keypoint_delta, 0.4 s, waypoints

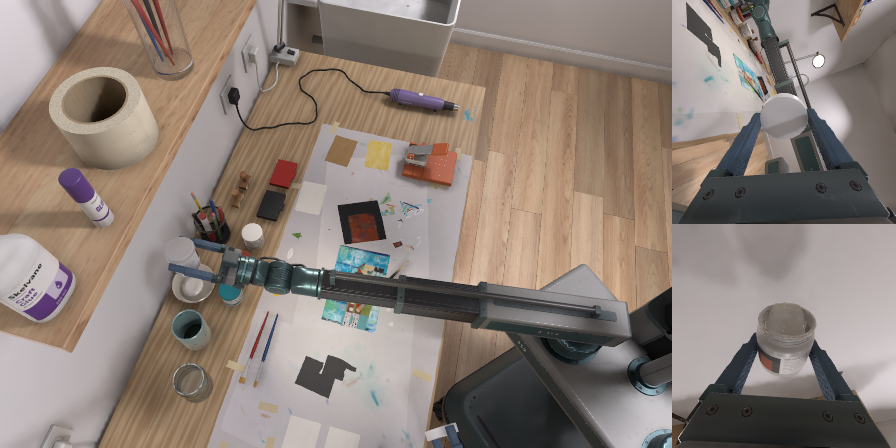R -353 1041 491, -95 -27 13, -9 -18 -98, 66. L 229 1104 111, -26 0 97, 25 -97 6, 66. Camera 1252, 1 88 48, 100 -1 0

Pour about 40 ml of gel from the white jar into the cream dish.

R499500501503485491497516508 L500500500498509499503490501
